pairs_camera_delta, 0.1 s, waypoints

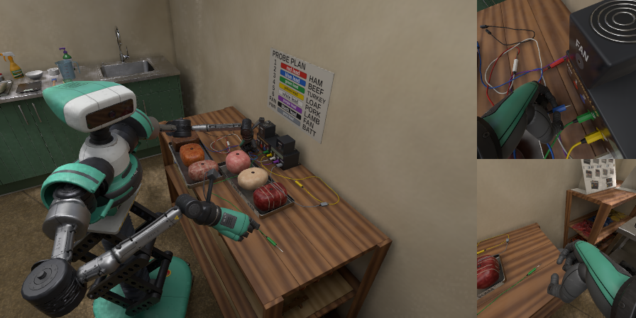R 16 198 873, 22 34 91, 92 25 -31, 11, tips 17 28 106, 17 66 108, 6 44 74, -10 40 66, -21 39 60. L 95 -32 1585, 46 80 39, 45 17 -88, 1, tips 17 -35 106, 19 -57 107, 7 -46 61, -10 -43 55, -22 -42 50. Base. Camera 905, 0 -82 -57

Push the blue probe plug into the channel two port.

R: position x=+0 y=+1 z=+0 rotation rx=+0.0 ry=+0.1 rz=+0.4 grip=+1 thumb thumb_x=+0 thumb_y=+0 thumb_z=+0 index index_x=+0 index_y=+0 index_z=+0 middle middle_x=+0 middle_y=+0 middle_z=-1 ring ring_x=+0 ring_y=+0 ring_z=+0 little little_x=+0 little_y=+1 little_z=-1 | L: position x=+0 y=+0 z=+0 grip=-1 thumb thumb_x=+2 thumb_y=-9 thumb_z=-4 index index_x=+2 index_y=+10 index_z=-6 middle middle_x=+0 middle_y=+0 middle_z=+1 ring ring_x=+1 ring_y=+0 ring_z=+1 little little_x=+1 little_y=+0 little_z=+1 | base forward=+0 left=+0 turn_left=+0.0
